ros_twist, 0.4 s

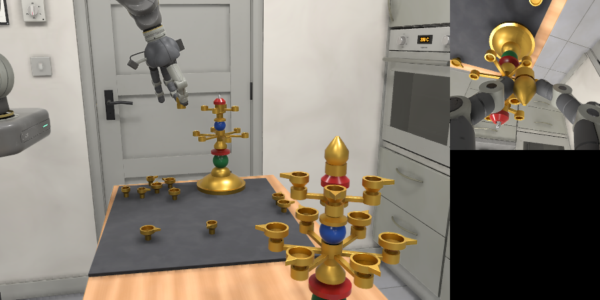R 540 143 286, 32 13 -94, -38 93 0, 23, tips 0 -25 175, 30 101 174, 0 22 178, -30 95 176. Base. Camera 616 -1077 438, 4 97 -25, 100 -5 -2

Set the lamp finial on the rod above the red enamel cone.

twist: {linear: {x: 0.192, y: 0.006, z: 0.119}, angular: {x: 0.00, y: 0.01, z: 0.87}}
gripper: {position: 0.008}
thumb: {thumb_x: 0.000, thumb_y: 0.000, thumb_z: 0.000}
index: {index_x: 0.000, index_y: 0.000, index_z: 0.000}
middle: {middle_x: 0.000, middle_y: 0.000, middle_z: 0.000}
ring: {ring_x: 0.000, ring_y: 0.000, ring_z: 0.000}
cmd_vel: {linear: {x: 0.000, y: 0.000}, angular: {z: 0.000}}
